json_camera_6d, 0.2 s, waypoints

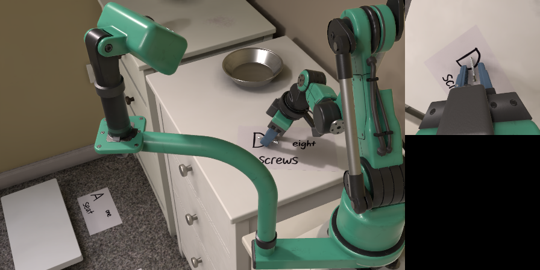R 139 3 1019, -32 55 77, 49 -61 63, 20. Camera 709, -6 -74 -67
{"arm": {"position": [0.139, 0.003, 1.019], "rotation": [-0.813, -0.578, 0.070, 0.485, -0.607, 0.630], "gripper": 0.020}}

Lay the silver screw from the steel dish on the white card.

{"arm": {"position": [0.142, -0.013, 1.003], "rotation": [-0.813, -0.579, 0.070, 0.486, -0.606, 0.629], "gripper": 0.055}}
